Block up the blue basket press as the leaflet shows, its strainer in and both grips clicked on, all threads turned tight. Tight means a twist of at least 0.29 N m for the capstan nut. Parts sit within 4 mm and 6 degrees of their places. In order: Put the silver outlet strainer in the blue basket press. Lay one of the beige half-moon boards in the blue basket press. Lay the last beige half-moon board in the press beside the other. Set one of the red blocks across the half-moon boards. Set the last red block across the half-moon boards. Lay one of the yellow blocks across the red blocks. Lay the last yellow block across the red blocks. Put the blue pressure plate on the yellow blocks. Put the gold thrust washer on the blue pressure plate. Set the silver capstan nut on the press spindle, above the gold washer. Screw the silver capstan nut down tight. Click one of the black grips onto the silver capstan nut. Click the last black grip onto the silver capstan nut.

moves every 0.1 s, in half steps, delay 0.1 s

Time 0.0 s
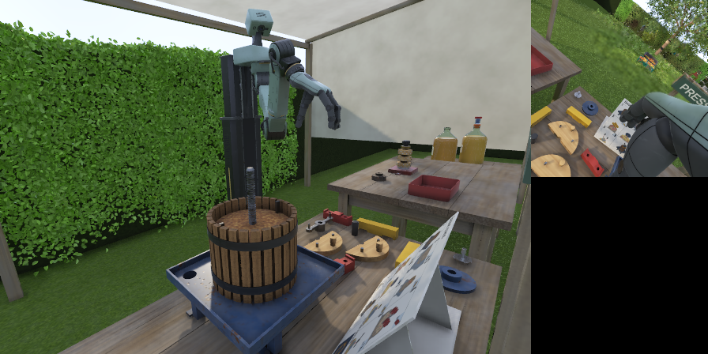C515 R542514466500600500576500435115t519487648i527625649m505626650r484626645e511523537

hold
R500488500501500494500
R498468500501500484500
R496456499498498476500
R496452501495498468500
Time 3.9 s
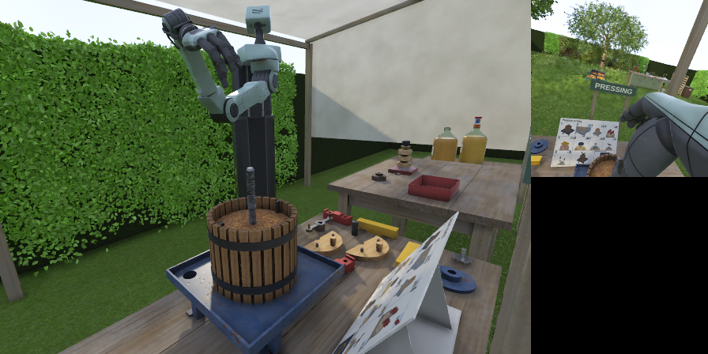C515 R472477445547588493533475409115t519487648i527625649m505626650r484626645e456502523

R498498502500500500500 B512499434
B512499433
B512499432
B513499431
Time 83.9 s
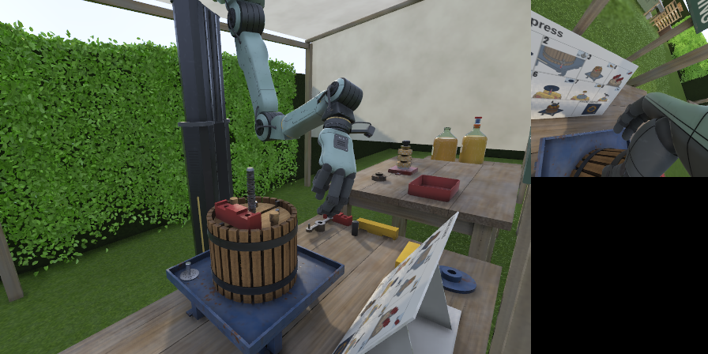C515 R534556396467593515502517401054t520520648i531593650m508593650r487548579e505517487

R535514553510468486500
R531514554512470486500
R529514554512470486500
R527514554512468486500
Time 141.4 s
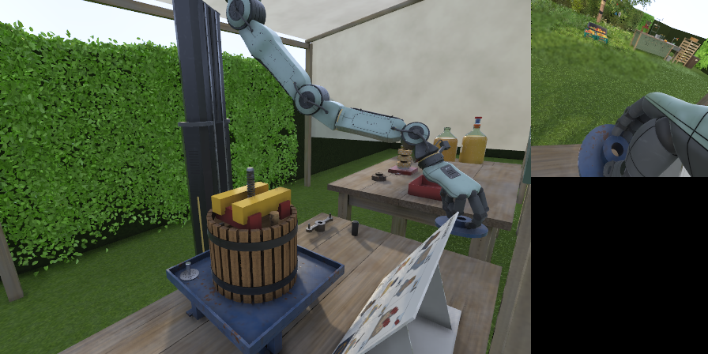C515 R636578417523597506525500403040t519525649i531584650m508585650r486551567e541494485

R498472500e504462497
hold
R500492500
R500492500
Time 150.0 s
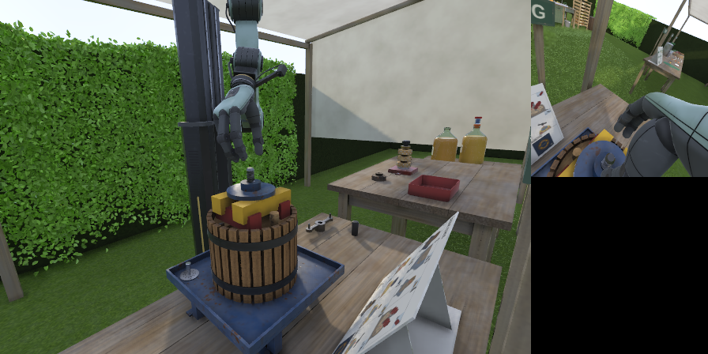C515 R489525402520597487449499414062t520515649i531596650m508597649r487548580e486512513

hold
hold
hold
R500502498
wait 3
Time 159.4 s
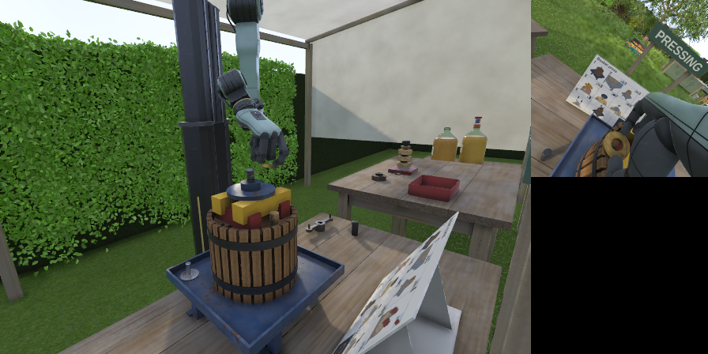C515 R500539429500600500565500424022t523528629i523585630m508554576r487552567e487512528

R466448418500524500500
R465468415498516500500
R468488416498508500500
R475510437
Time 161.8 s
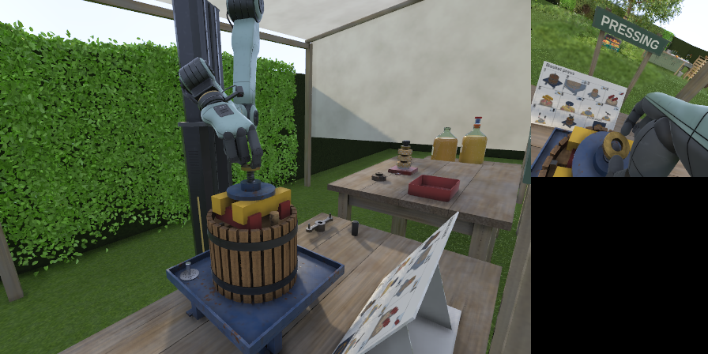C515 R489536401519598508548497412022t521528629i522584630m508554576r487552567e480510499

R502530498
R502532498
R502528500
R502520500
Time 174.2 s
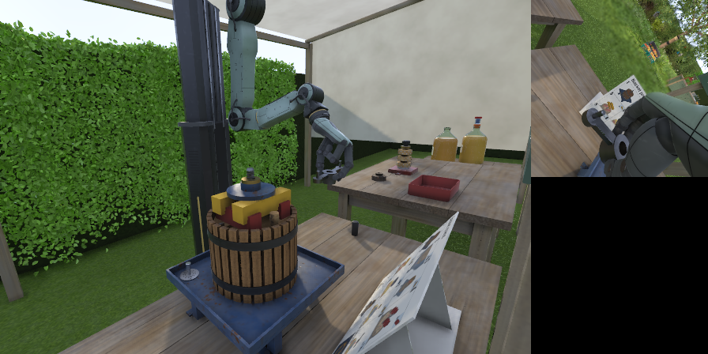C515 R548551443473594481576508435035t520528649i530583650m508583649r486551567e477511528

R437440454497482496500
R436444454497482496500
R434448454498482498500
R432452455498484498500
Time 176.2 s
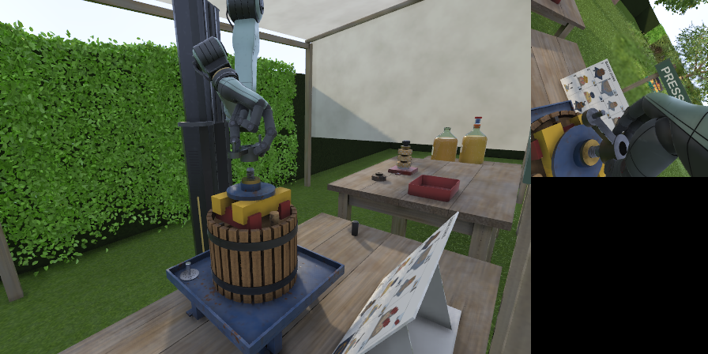C515 R490524402488594468593500464035t520528649i530583650m508583649r486551567e482510501

R502512502
R500508502
R500508502500502500500
R500504502500510500500
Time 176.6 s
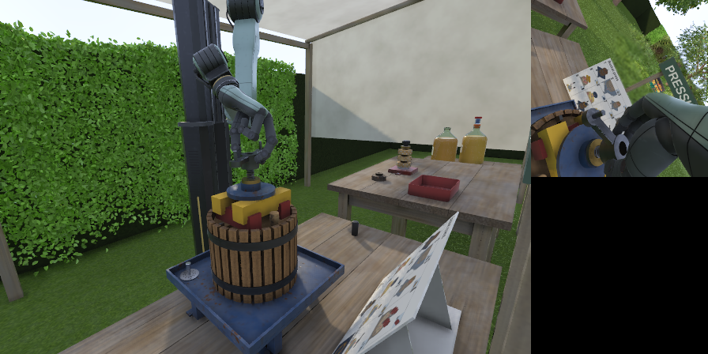C515 R490529403488594469594500465035t520528649i530583650m508583649r486551567e482510502

R500500502500518500500
R502500500500526500500
R502500500500534500500
R502500500500536500500
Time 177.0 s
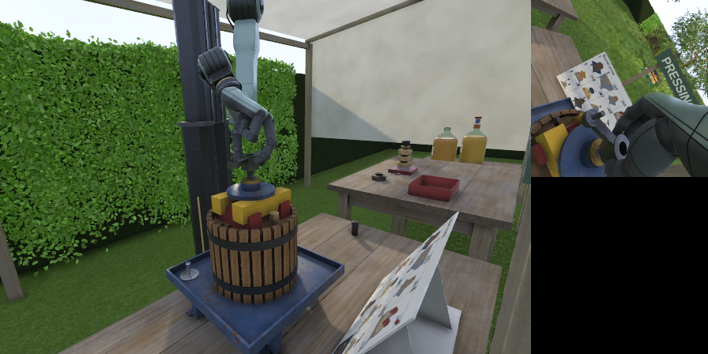C515 R490529403484594471588500453035t519528649i530582650m508583649r486551567e483511505

R502500500500536500500
R502500500500538500500
R502500500498538500500
R502500500498536500500
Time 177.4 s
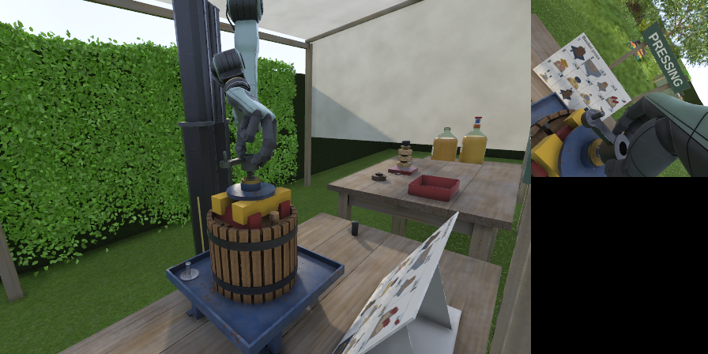C515 R490529403478594476574500433035t519528649i530582650m508583649r486551567e485512510

R502500498500536500500
R502500498500536500500
R502500498500534500500
R502500500500520500500
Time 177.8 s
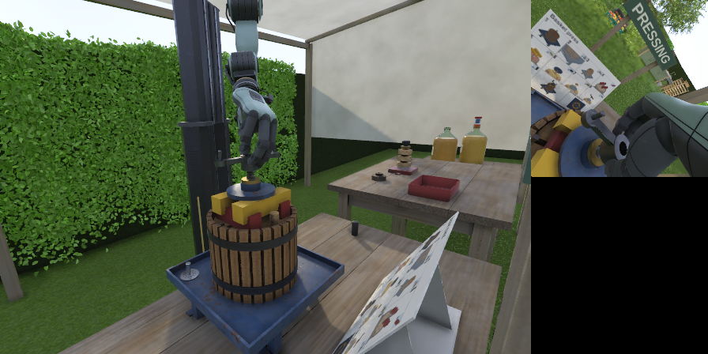C515 R490529402471594484549500413035t519528649i530582650m508583649r486551567e486512513

R500500500500506502500
hold
R500500500500500500500
R500502500t502521494i499489497m500490497
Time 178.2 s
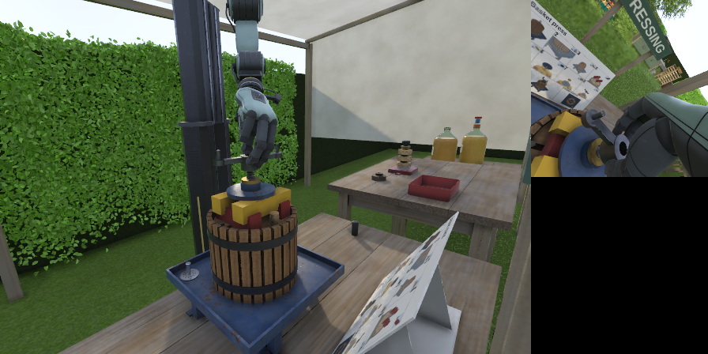C515 R491529402470594486541500409035t519528649i530582650m507583649r486551567e486512513

Rt501507498i500496499m500497499
Rt500499500i500501500m500501500
hold
Ri500501500m500501500
Rt501500500i500501500m500501500
Rt500498500i500503500m500503500
Rt500493500i500507500m500507500r500499503
Rt500491500i500510500m500510500r500498507
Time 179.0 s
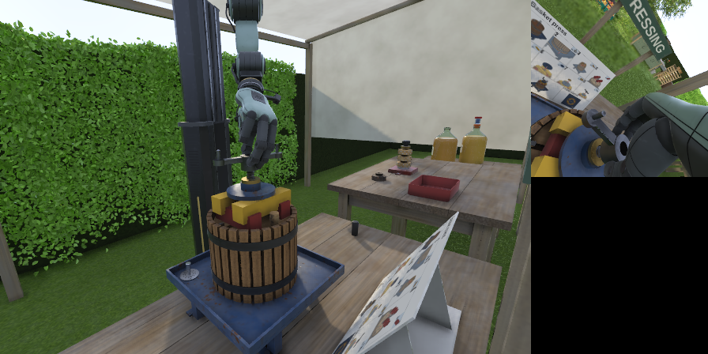C515 R491530402470594486541500409040t519526649i531585650m508585650r486551567e486512513

Rt501493500i500507500m500507500r500497508
Rt501497500r500498508
hold
R500496500r500500503
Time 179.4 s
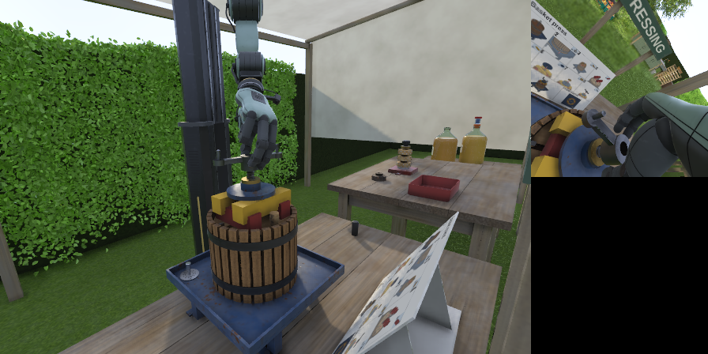C515 R491530402470594486541500409058t519517649i531594650m508595650r487548575e486512513

R500480500
R500460500r500500501
R500448500
R500446500
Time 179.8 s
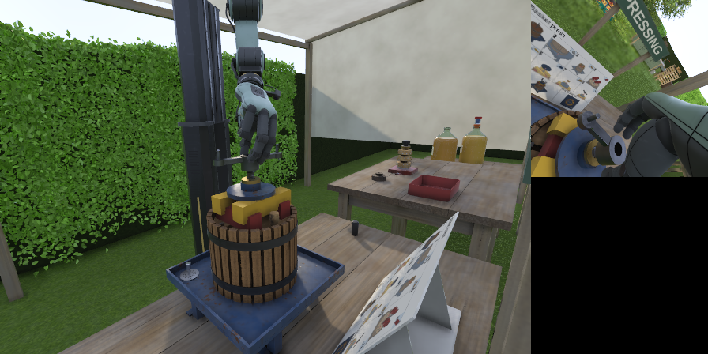C515 R491525402470594486541500409059t519517649i531594650m508595650r487548579e486512511

R500456500
R500466500
R500482500
hold
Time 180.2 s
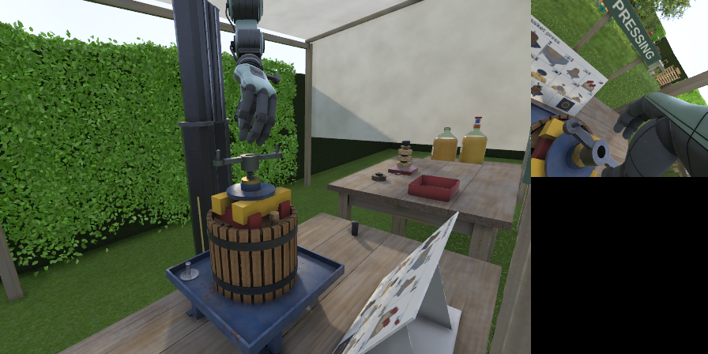C515 R491515402470594486541500409059t519517649i531594650m508595650r487548579e486511505

hold
Rt500501500i500501500
Rt519507501i501513500m501505501r500500502
Rt550534492i502539494m501524503r500499518
Rt563560473i503560480m499552497r496530556
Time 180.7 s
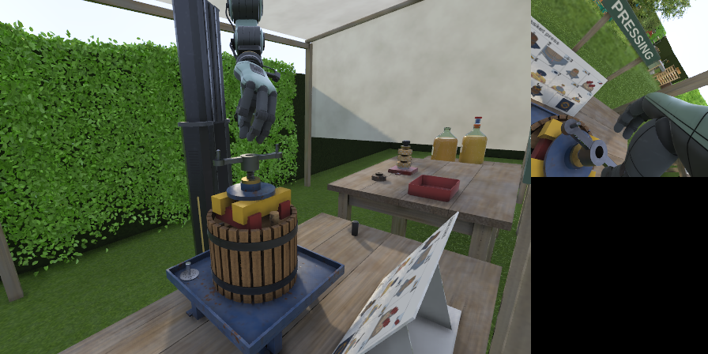C515 R491515402470594486541500409059t523519649i531597650m508596650r487548580e487511504

Rt544579453i502556471m498572479r492591556
Rt500578445i501532479m497555477r492617521
Rt481551464i500514488m498528482r495595479
Rt487520486i500507493m499512489r499532483
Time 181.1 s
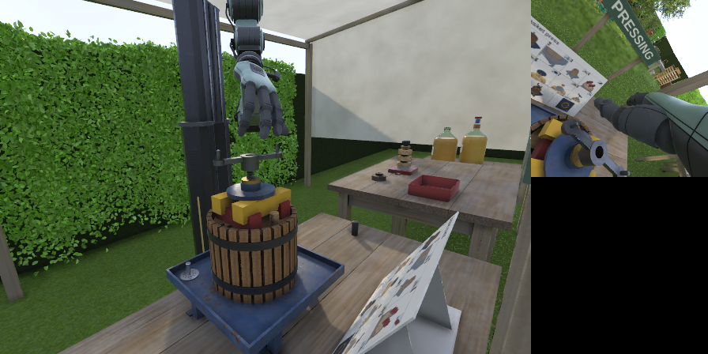C515 R491515402470594486541500409054t591587614i534659628m507661641r480605646e487511504

Rt496500502i496492508m500498501r500506494
Rt498482512i489456528m499454521r501472517
Rt487466516i489417533m500395508r505415512
Rt472452509i495404516m502388464r508389471
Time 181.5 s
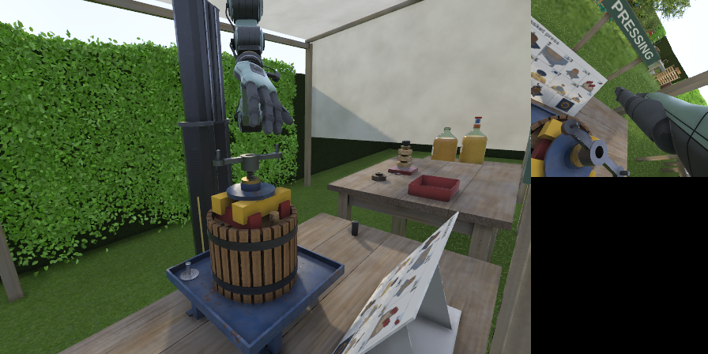C515 R491515402470594486541500409030t573620593i532663626m506675630r478664625e487511504

Rt463450495i499437502m503428441r507418439
Rt470463491r504469446
Rt484481495i500494498
Rt492497494m500499496r500500494
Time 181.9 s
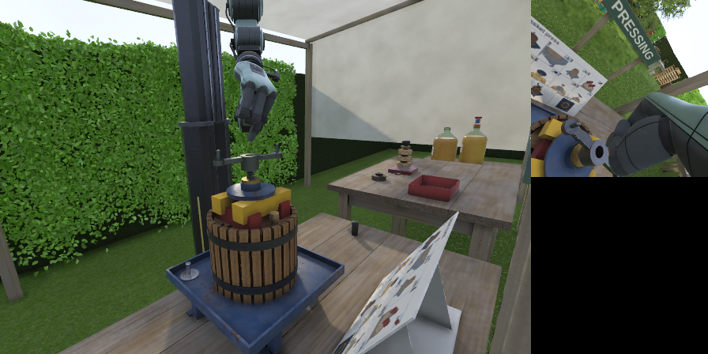C515 R491515402470594486541500409000t540566602i523564651m507554598r486549592e487511504

R500498502500502498500t497498498i501495498r500500498
R505490505503506491500t498498498i501495499
R508482513504510485500t498498499i501495499
R511480518502514477500i500497499
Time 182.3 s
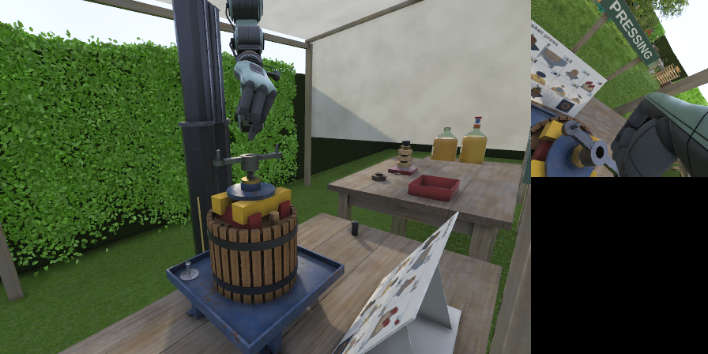C515 R491514403471595487540500408000t529554597i523560649m508552590r487549580e487511504

R514482522502516473500i499500500
R514484522501518471500
R512488522501518469500
R510490523501516469500
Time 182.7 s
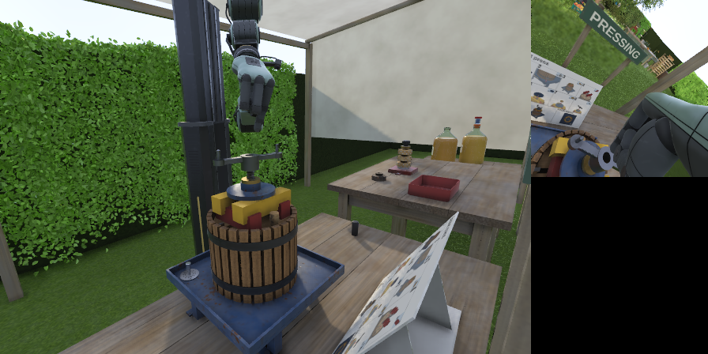C515 R495510408490599491527494404000t527553596i523557649m507552590r487549580e486511505

R510494523501518469500
R510500523501518471500
R508508521501518471500
R505516517501520471500
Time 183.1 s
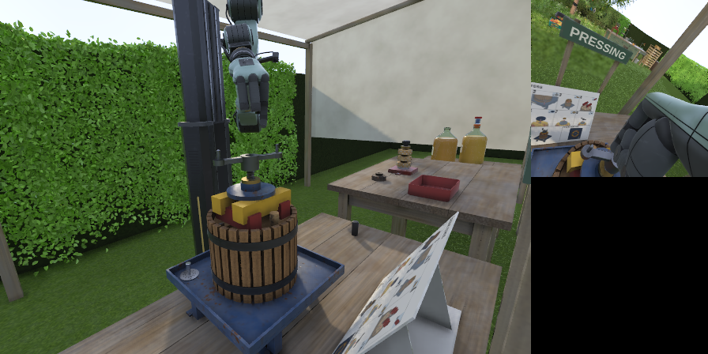C515 R498509413511599492512490401000t527553596i523558649m507552590r487549580e485512511

R503524516501520471500
R500530512501522471500
R500532510500522474500
R502534510498520476500
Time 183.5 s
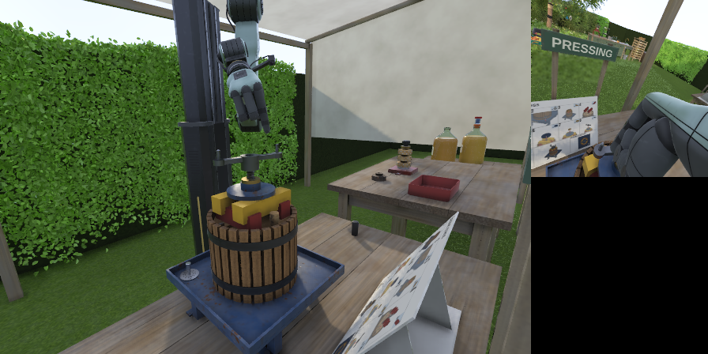C515 R499513416532594490495491401000t527553596i523558649m507552590r487549580e486512523

R501538508496518478500
R499538504498512486500
R500536502
R500522498
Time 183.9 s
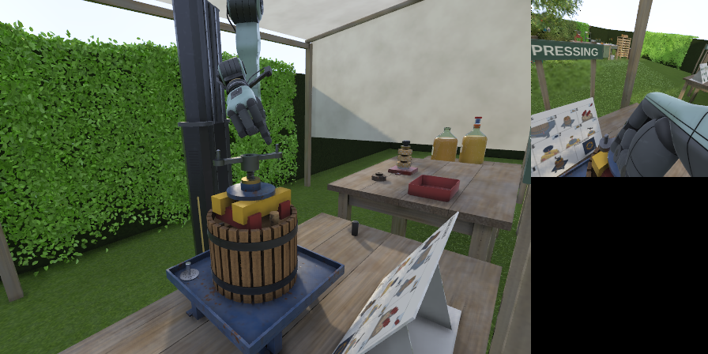C515 R500521417544588484481492402000t527553596i523558649m507552590r487549580e488511534

hold
hold
hold
R500500502
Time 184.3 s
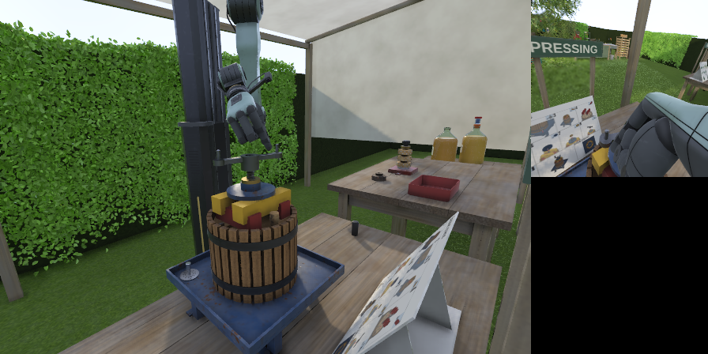C515 R500524417544588483480492402000t527553596i523558649m507552590r487549580e488511536

hold
R507500493
R519500481
R530500462
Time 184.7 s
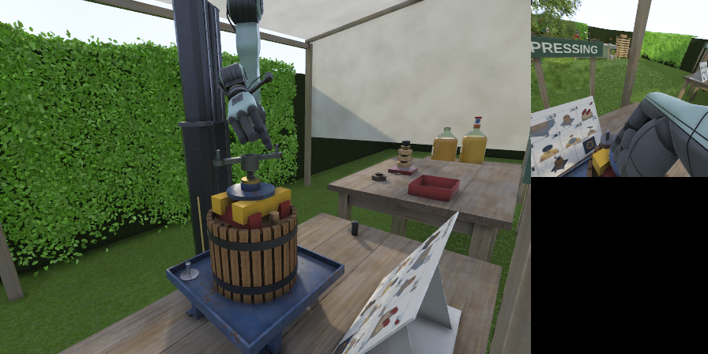C515 R501524417544588483480491402000t527553596i523558649m507552590r487549580e488511535

R533500444
R526500423
R507502408
R480500404i500501500
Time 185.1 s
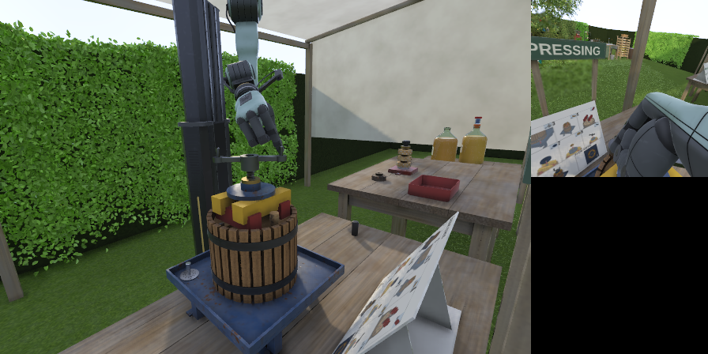C515 R507524405544588484481492402000t527553596i523557649m507552590r487549580e486512523

R453500411
R430500431
R411500454498502500500i500503501
R402500482i499503501
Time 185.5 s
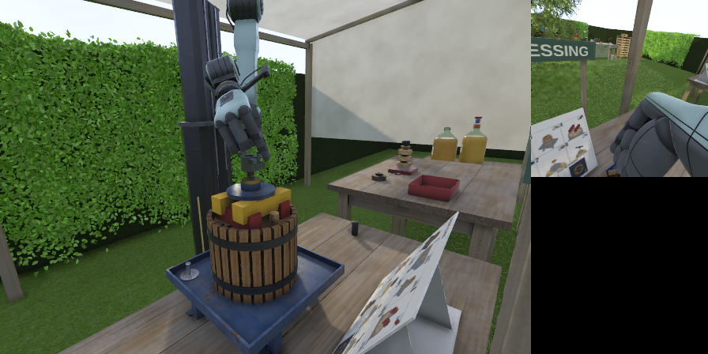C515 R498525386544588484481492402000t527552597i523556648m507552590r487549580e484511504

R398500511i499503501
R407502540
R422502566
R445502584i500499500
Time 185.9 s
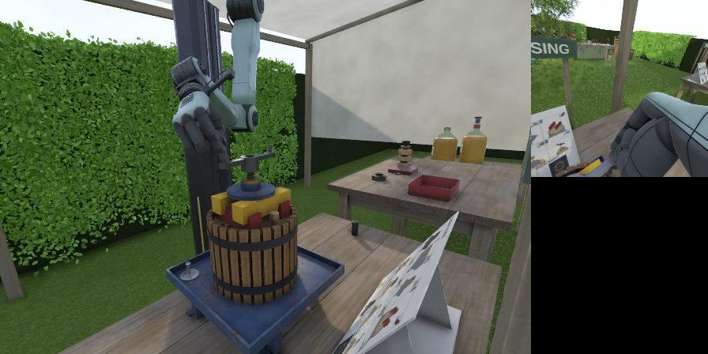C515 R476525387545588483480491402000t527553596i523560650m507552590r487549580e479510502

R470500596i500498499
R500502599
R528502597i500498499
R557502584i500501501
